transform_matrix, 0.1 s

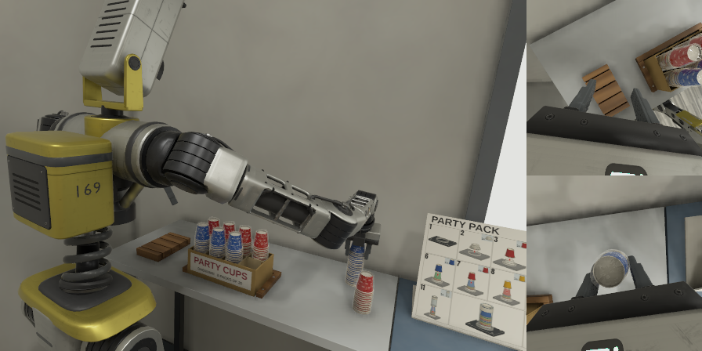R 610 -396 108, 39 9 -92, 22 -97 0, 48. L 416 227 198, 34 -23 -91, -57 -82 0, 63. Base. Camera -374 -617 555, 84 50 -22, 52 -85 7
right matrix: 0.894 0.224 0.387 0.610 0.205 -0.975 0.092 -0.396 0.398 -0.003 -0.917 0.108; gripper: 0.048
left matrix: 0.749 -0.571 0.337 0.416 -0.520 -0.821 -0.234 0.227 0.410 0.000 -0.912 0.198; gripper: 0.063
base: 0.000 0.000 0.000

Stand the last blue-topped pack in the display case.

right matrix: 0.890 0.241 0.387 0.610 0.220 -0.970 0.099 -0.396 0.399 -0.003 -0.917 0.133; gripper: 0.044
